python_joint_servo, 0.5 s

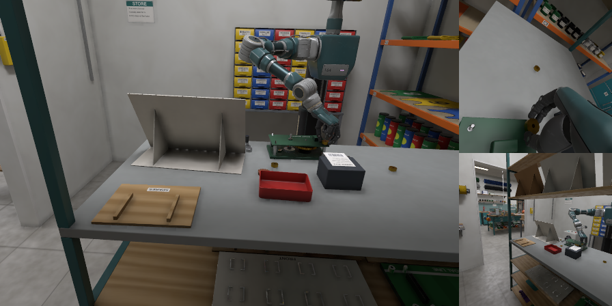R joints 93 57 -117 101 -76 30 153, 528 -157 84, 1 1 -100, 52 85 1, 20, tips 16 29 124, 24 63 125, 6 65 125, -10 43 56, -22 42 51. Torso joints 761. Base. Camera 1533 -607 455, -92 6 -39, 5 100 2
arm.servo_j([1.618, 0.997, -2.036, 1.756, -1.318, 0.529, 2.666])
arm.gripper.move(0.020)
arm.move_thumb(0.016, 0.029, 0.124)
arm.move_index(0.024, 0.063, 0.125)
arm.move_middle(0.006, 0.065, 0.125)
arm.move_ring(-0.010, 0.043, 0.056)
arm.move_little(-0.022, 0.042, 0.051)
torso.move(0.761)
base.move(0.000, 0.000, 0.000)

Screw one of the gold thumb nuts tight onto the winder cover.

arm.servo_j([1.460, 0.861, -1.798, 1.444, -0.941, 1.047, 1.722])
arm.gripper.move(0.027)
arm.move_thumb(0.016, 0.026, 0.125)
arm.move_index(0.024, 0.066, 0.125)
arm.move_middle(0.006, 0.068, 0.126)
arm.move_little(-0.021, 0.042, 0.051)
